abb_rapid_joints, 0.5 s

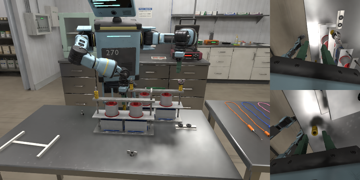R joints 90 9 -115 103 74 -67 31, 321 0 71, 0 0 -100, 93 -37 0, 42. L joints 97 62 -81 106 91 -98 -78, 431 340 308, 0 0 -100, 84 -54 0, 38. Torso joints 512. Base. Camera 1458 -149 587, -92 18 -35, 20 98 0
T_ROB_R: MoveAbsJ [89.5,9.4,-114.9,102.9,73.9,-67.1,30.8], vmax, fine, tool0;
T_ROB_R: g_MoveTo 42.0;
T_ROB_L: MoveAbsJ [97.3,61.8,-80.7,106.2,91.4,-97.9,-78.1], vmax, fine, tool0;
T_ROB_L: g_MoveTo 38.1;
Set_torso [511.9];
Set_base [0.0,0.0,0.0];

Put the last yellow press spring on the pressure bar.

T_ROB_R: MoveAbsJ [86.7,8.2,-117.6,99.5,71.5,-64.2,30.5], vmax, fine, tool0;
